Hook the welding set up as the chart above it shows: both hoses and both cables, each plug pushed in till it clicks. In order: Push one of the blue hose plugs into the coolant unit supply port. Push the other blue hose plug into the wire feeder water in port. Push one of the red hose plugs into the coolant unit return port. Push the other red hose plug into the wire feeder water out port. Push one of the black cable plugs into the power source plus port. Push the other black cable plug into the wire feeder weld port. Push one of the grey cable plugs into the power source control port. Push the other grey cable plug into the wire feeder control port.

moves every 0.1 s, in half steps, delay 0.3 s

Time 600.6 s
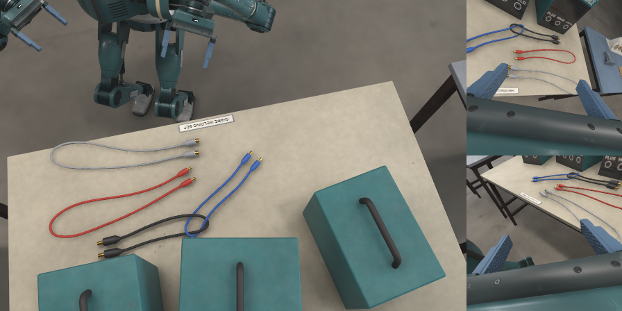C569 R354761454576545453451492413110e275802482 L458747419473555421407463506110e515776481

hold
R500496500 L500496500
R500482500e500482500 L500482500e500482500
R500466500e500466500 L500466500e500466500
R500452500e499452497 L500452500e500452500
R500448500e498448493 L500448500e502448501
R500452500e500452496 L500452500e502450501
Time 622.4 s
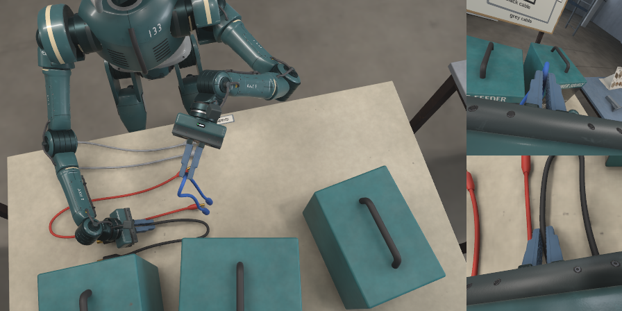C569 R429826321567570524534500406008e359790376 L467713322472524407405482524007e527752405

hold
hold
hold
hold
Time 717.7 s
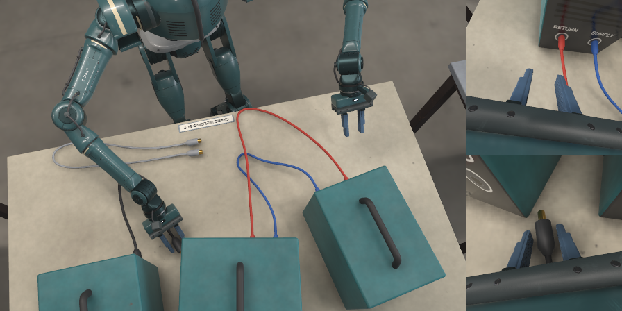C569 R452826303542567439418500443038e376762384 L584788381517573434403500475036e583750493

hold
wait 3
R499474508500502500500
R500448517500506500500e480470503
R513438527500516500500e487476501
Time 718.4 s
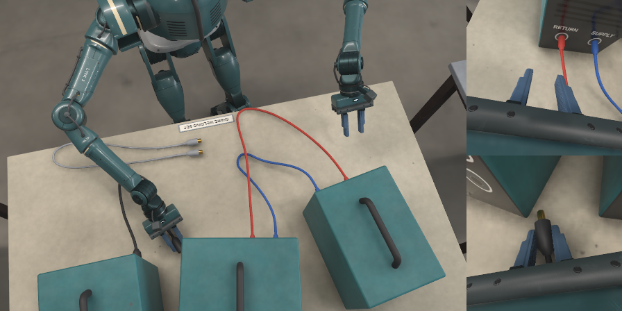C569 R451826303542567439418500443024e376762384 L584788381517573434403500475036e583750493

R529448535502526501500
R541464539502534501500
R548474538500538500500
R548482538500538500500
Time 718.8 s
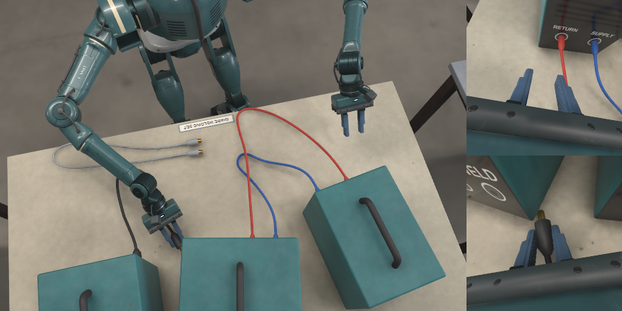C569 R452818306539566436415500447024e373758385 L584788381517573434403500475036e583750493

R550484537500538500500
R550486532500538500500
R547492522500536500500e579502485
R535500498500528500500
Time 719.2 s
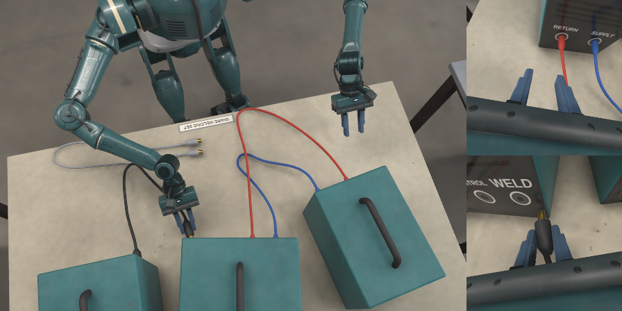C569 R461812314522567429404500470024e380760382 L584788381517573434403500475036e583750493

R524508477500520500500
R511510478
R503504493500504500500
R500500500
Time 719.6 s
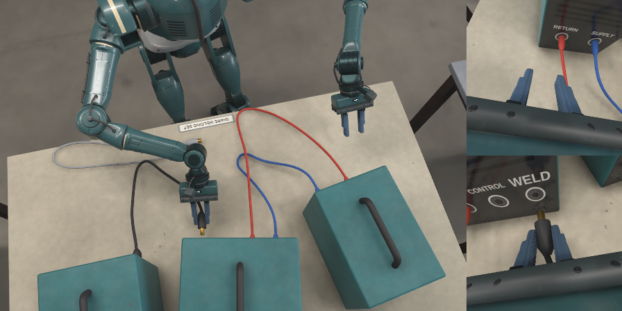C569 R470810318504567425400500494024e396761379 L584788381517573434403500475036e583750493

hold
hold
R501498485503502499500
R502494473
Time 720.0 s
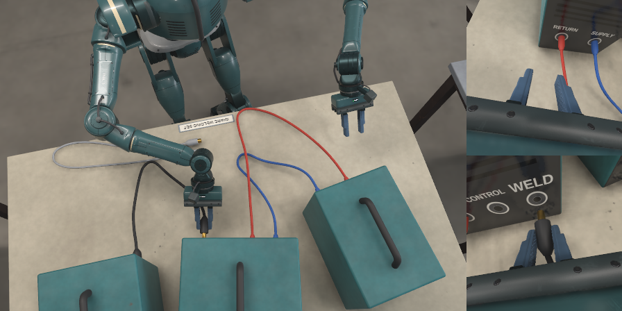C569 R472811315501567425400500499024e400762379 L584788381517573434403500475036e583750493

R502494473502502501500
R501498481
R501500487
R500500489
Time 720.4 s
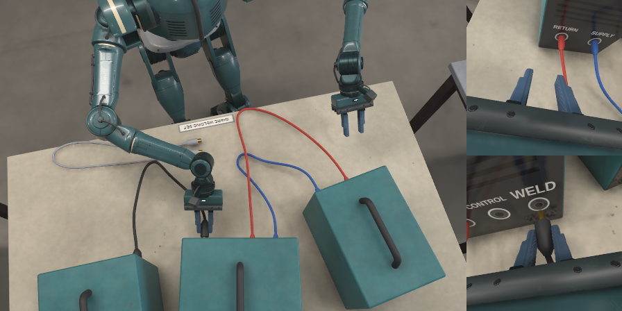C569 R472811312501567426400500500024e401762379 L584788381517573434403500475036e583750493

R500500489
R501500487
R500500489
hold
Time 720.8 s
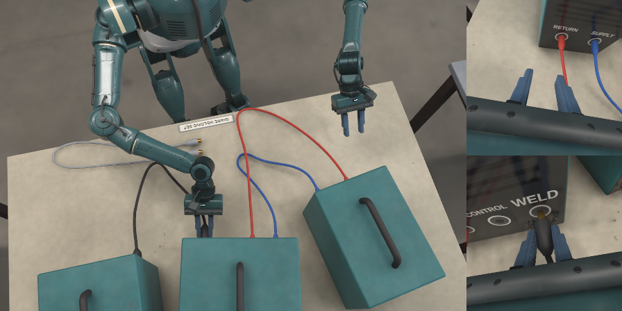C569 R472811309500568426400500500024e403762379 L584788381517573434403500475036e583750493

hold
R499502485
R498502471
R500502468
